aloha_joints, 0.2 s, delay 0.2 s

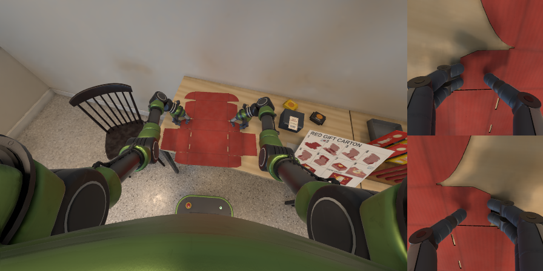R joints 6 28 49 49 -86 76, 615 -176 823, 0 16 -99, 0 -99 -16, 30, tips 0 -21 145, 12 26 148, -12 26 148. L joints 6 28 49 49 -86 76, 616 171 823, 0 -17 -99, 0 -99 17, 29, tips 0 21 146, 12 -24 147, -12 -24 147. Torso joints 715. Base. Camera 96 4 1700, 44 3 -90, 7 -100 0
[0.108, 0.494, 0.855, 0.862, -1.508, 1.326, 0.23, 0.000, 0.021, 0.146, 0.012, -0.024, 0.147, -0.012, -0.024, 0.147, 0.113, 0.493, 0.858, 0.854, -1.509, 1.330, 0.24, 0.000, -0.021, 0.145, 0.012, 0.026, 0.148, -0.012, 0.026, 0.148, 0.715, 0.000, 0.000, 0.000]

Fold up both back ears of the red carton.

[0.106, 0.465, 0.952, 0.877, -1.556, 1.380, 0.12, 0.000, 0.022, 0.146, 0.012, -0.016, 0.146, -0.012, -0.016, 0.146, 0.115, 0.470, 0.941, 0.879, -1.559, 1.376, 0.12, 0.000, -0.022, 0.146, 0.012, 0.016, 0.145, -0.012, 0.016, 0.145, 0.715, 0.000, 0.000, 0.000]
